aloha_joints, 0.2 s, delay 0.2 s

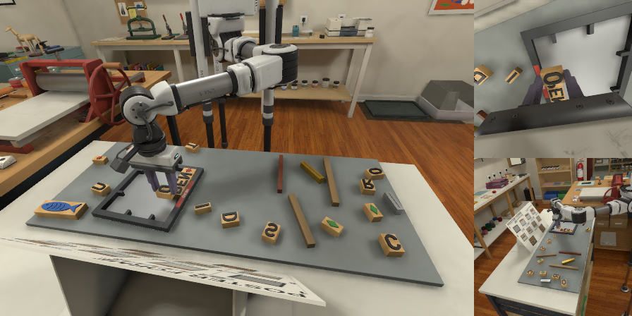R joints -39 91 93 93 89 87 130, 782 -69 75, 0 0 -100, -7 -100 0, 41. Torso joints 651. Base. Camera 1160 204 469, -79 -16 -59, -17 98 -4
[-0.686, 1.595, 1.625, 1.627, 1.550, 1.516, 2.274, 0.37, 0.651, 0.000, 0.000, 0.000]

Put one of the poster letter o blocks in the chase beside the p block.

[-0.690, 1.590, 1.630, 1.625, 1.555, 1.510, 2.288, 0.30, 0.651, 0.000, 0.000, 0.000]
